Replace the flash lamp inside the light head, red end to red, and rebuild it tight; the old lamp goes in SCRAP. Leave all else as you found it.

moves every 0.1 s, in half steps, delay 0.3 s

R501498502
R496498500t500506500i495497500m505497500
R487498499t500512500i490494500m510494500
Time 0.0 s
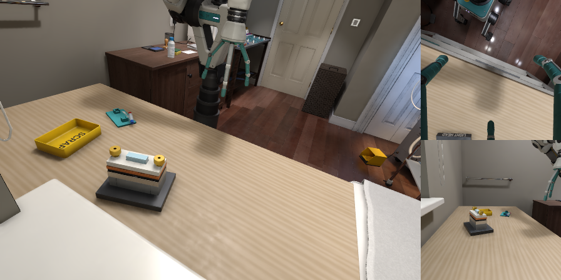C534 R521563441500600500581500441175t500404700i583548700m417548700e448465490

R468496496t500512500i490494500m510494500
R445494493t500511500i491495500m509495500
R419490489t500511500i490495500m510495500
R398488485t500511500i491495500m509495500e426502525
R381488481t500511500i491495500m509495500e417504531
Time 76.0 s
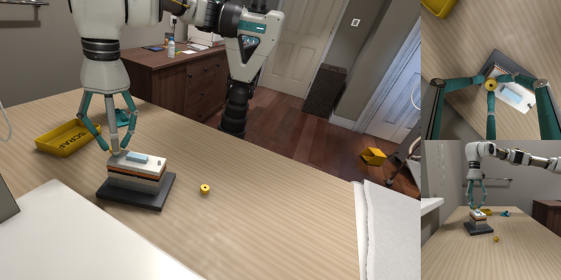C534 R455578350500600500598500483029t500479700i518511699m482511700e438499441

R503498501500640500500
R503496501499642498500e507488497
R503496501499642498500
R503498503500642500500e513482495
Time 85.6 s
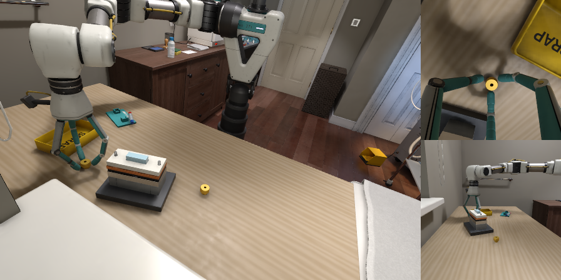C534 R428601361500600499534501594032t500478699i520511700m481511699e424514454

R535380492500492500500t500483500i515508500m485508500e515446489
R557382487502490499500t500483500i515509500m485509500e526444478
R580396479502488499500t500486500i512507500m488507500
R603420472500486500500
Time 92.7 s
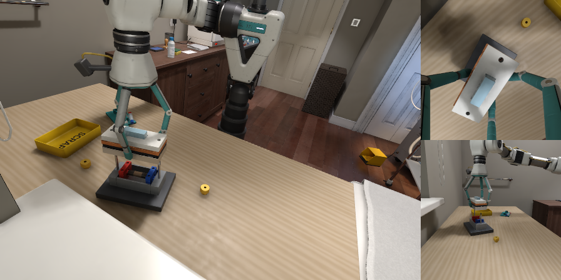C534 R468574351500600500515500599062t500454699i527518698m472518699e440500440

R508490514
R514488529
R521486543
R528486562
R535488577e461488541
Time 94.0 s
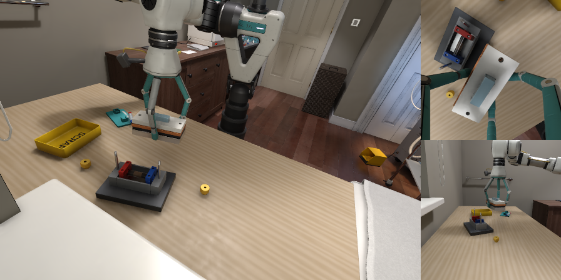C534 R478576375500600499515501599062t500454699i527518698m472518699e427498452

R518582533e489544505
R512576523e494542500
R507562512e497530499
R505548507
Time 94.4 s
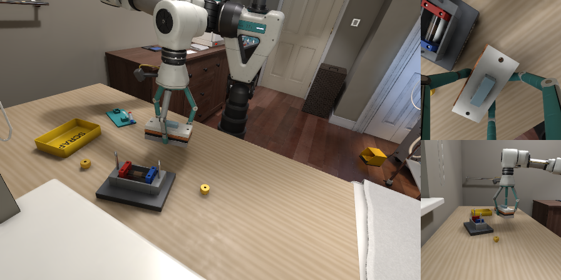C534 R482587386500600500515500599062t500454699i527518698m472518699e424503456

R503532503
R503522503
R503516501
R503510501
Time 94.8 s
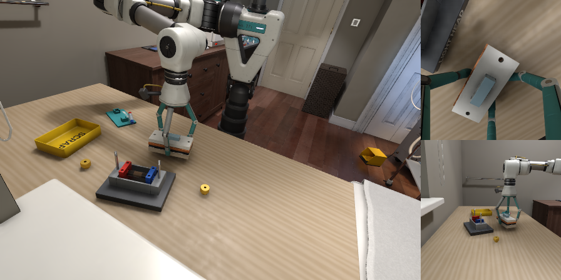C534 R483600388500600500515500599062t500454699i527518698m472518699e423508455

R503504501
hold
hold
R503500501t500523496i495491498m504492498
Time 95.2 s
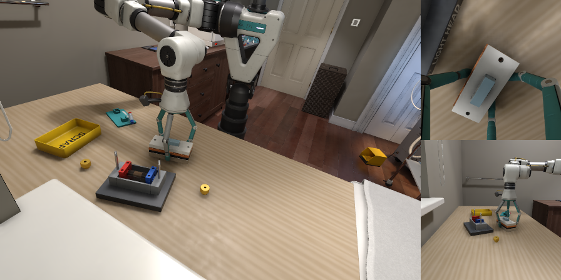C534 R483604388500600500515500599062t500454699i527518698m472518699e423511455

Rt500508499i500495499m500495499
Rt500499500i501500500m499500500
Rt500498500i502499500m498499500
Rt500498500i502500500m497500500
Rt500498500i503500500m497500500
Rt500495500i508503500m492503500
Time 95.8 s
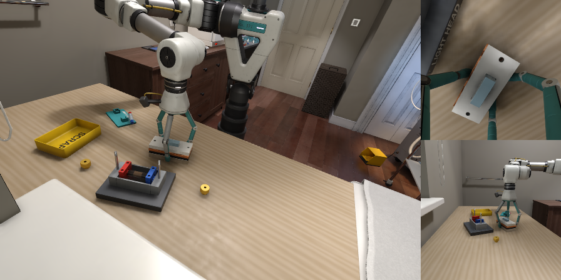C534 R483604388500600500515500599064t500453699i527520698m472520698e423511455

Rt500490501i520508501m482508501
Rt500487501i522510501m480509501
Rt500492500i514506500m487506500
Rt500499500i504502500m495502500
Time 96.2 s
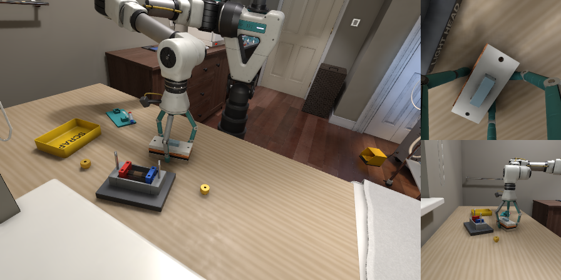C534 R483604388500600500515500599076t500447699i533522698m466522698e423511455

Rt500503500
Rt500504500
R503490501
R503478501
R503456501
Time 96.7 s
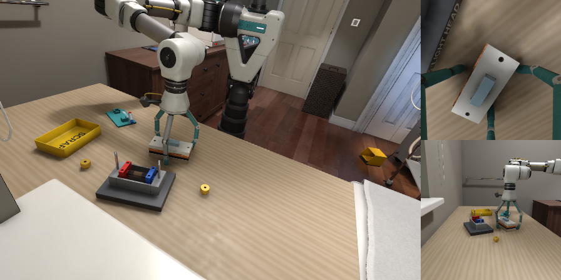C534 R483604388500600500515500599106t500439700i551530699m449529699e423511455

R503434501t500503500i497498500m503498500
R502410499500502500500t500508500i493495500m508496500e498458510
R500394496500504500500t500512500i490493500m511494500e500444511
R498394479500520500500t500512500i489494500m511494500
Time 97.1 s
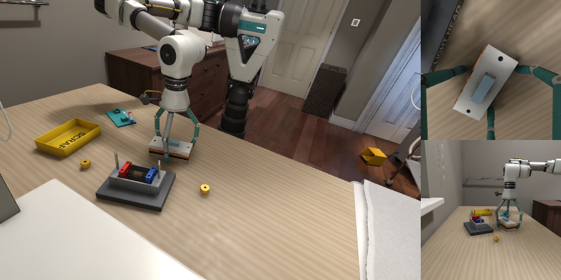C534 R483602388500600500515500599104t500441700i550530699m449529699e423510455

R495404457500538500500t500512500i489494500m510494500
R493424431500566500500t500512500i490494500m510494500
R489444411500590500500t500512500i490494500m510494500
R487462401500608500500t500512500i490494500m510494500e548480449
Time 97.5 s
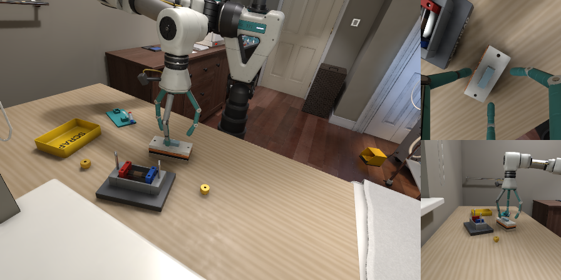C534 R483587387500600499518501598080t500454700i540523699m460524699e423502456

R484474396500618500500t500512500i490494500m510494500e555484444
R483482394500620500500t500510500i490494500m510494500e561490439
R485488391500620500500t500505500i496498500m504498500e567500437
R485496398500616500500t500503500i496498500m504498500e569502438
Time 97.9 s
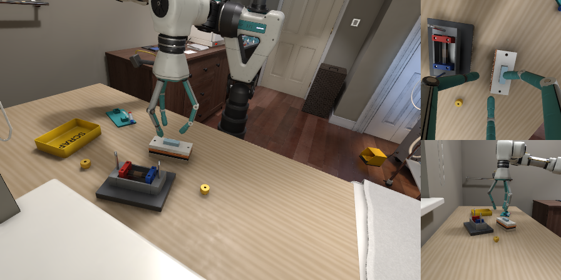C534 R481577375500600500558500581050t500470700i527516699m472516699e429497451

R487500408498608501500t500506498i493496498m507496498
R489500429498588501500t500501500i499499500m501499500
R494500450498564501500i501500501m500500501
R497498473498538501500m498501501
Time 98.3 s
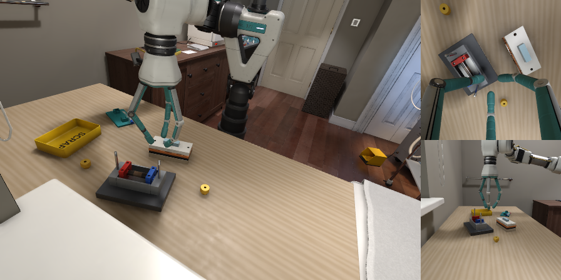C534 R479575357501600501596499528030t500479700i519511699m481511699e440496441

hold
hold
hold
hold
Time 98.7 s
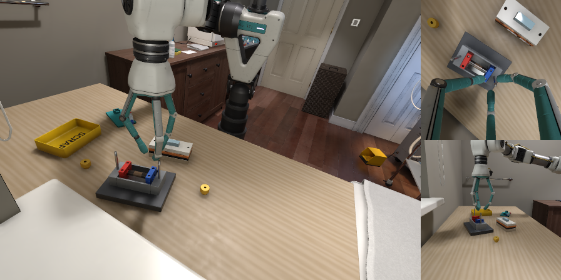C534 R477575347501600500599499487026t500481699i517510700m483510700e447497435

R503506501501498502500
R501516502
R503538501
R503554501
R503564501e501532493
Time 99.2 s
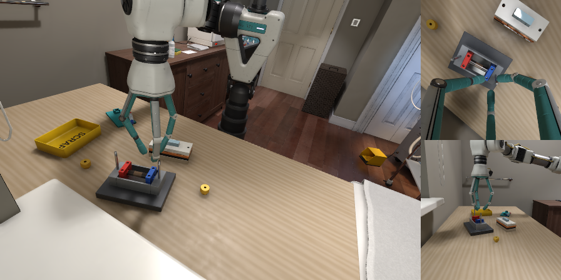C534 R477576347500600500599500485027t500481700i518510700m483510699e448497435

R501560502
R503548501
R503534501t500503500i497499500m502499500
R503520501t500505500i495497500m504498500
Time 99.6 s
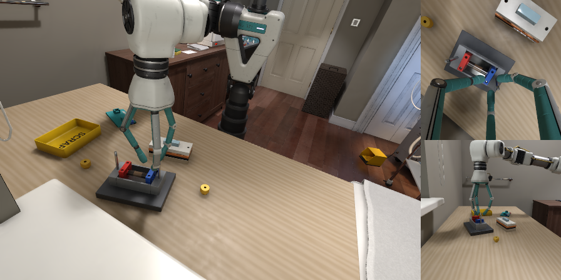C534 R477583347500600500599500485027t500481700i518510700m483510699e448501434

R503510501t500505500i495497500m504498500
Rt500505500i495497500m504498500
R501500502t500500499i499499500m504497500
Rm504497500
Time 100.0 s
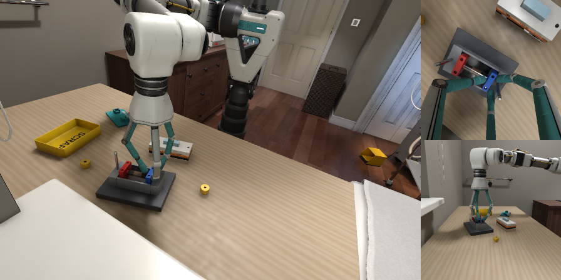C534 R477590347500600500599500485021t500484700i515508700m485509699e448504433

Rm505497500
Rt500499500m505496499
Rt500502500i494496498m504497498
Rt500507498i489494496m508494496
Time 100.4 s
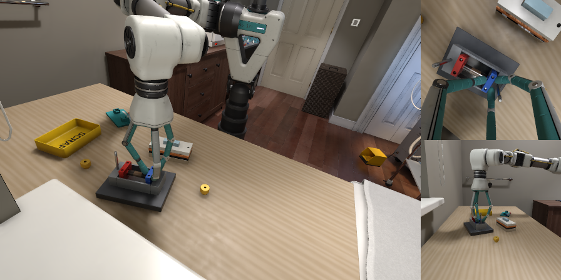C534 R477591347500600500599500485016t500484699i512507700m489507700e448504433

Rt500509497i487492494m511492494
R501494502t500509497i491493496m510492495
R503484501t500510497i496493498m507492497
R503470501m506492497
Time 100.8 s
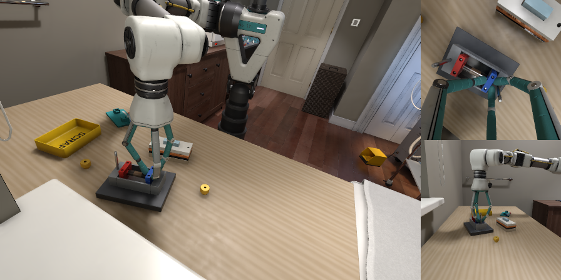C534 R477591346500600500599500485009t500485699i507506698m494506698e448505433

R503454501i496492498
R503434503t500509497i496492498m505491497
R507408501e510458502
R529408501500510500500e521452498
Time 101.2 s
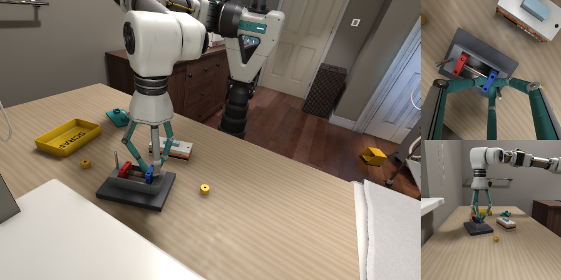C534 R477588346500600500599500485007t500485699i506506698m495506698e448504434

R570436501500526500500
R607478501500552500500i497493498m504491498
R628516500500580500500
R632540499500604500500i498492498e566506461
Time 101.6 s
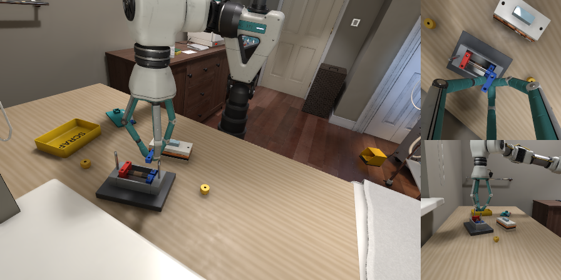C534 R479576346500600500598500482007t500484699i506505698m495505698e448498434

R630554499500618500500e572508461
R628564500500624500500e577512461
R624572500500628500500t500511497i499493499m503491498e578516465
R616578501500624500500
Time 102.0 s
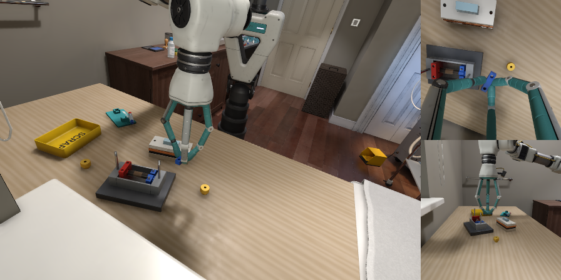C534 R498578347499600500582500442007t500484699i506504698m495504698e457496430

R607584501497618499500
R588582502497598499500
R562574502497572499500
R535558500500544500500
